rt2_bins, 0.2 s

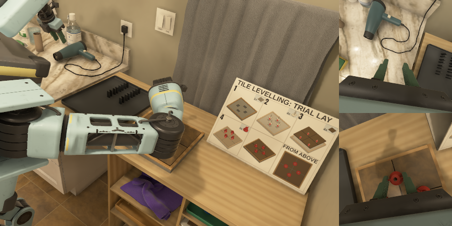R 648 -218 71, 42 2 -91, 5 -100 0, 38. L 539 446 217, 41 11 -90, 26 -97 0, 40. Base. Camera -92 -742 752, 66 48 -59, 66 -74 13

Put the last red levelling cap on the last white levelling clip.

0 128 128 123 128 128 128 191 128 128 128 128 128 128 163 128 128 128
